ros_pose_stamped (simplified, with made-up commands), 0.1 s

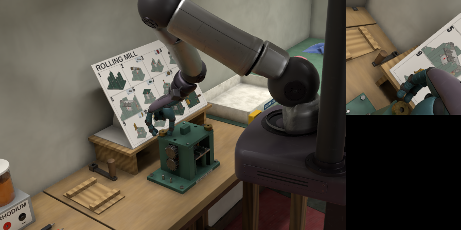R 503 -108 157, -1 -1 -100, 98 21 -1, 34, tips 15 22 125, 24 71 126, 6 72 125, -10 40 66, -21 39 60. Camera -195 950 798, 48 -77 -42, -86 -50 -6
pose: {position: {x: 0.5029, y: -0.1077, z: 0.1565}, orientation: {x: 0.630, y: 0.776, z: -0.008, w: 0.000}}
gripper: {position: 0.0344}
thumb: {thumb_x: 0.0148, thumb_y: 0.0221, thumb_z: 0.1247}
index: {index_x: 0.0236, index_y: 0.0714, index_z: 0.1257}
middle: {middle_x: 0.0063, middle_y: 0.0716, middle_z: 0.1252}
ring: {ring_x: -0.0097, ring_y: 0.0404, ring_z: 0.0659}
little: {little_x: -0.0210, little_y: 0.0394, little_z: 0.0595}

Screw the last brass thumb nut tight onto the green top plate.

pose: {position: {x: 0.5021, y: -0.1095, z: 0.1569}, orientation: {x: 0.355, y: 0.935, z: -0.002, w: 0.000}}
gripper: {position: 0.0349}
thumb: {thumb_x: 0.0148, thumb_y: 0.0216, thumb_z: 0.1247}
index: {index_x: 0.0235, index_y: 0.0713, index_z: 0.1257}
middle: {middle_x: 0.0063, middle_y: 0.0720, middle_z: 0.1253}
little: {little_x: -0.0207, little_y: 0.0394, little_z: 0.0597}
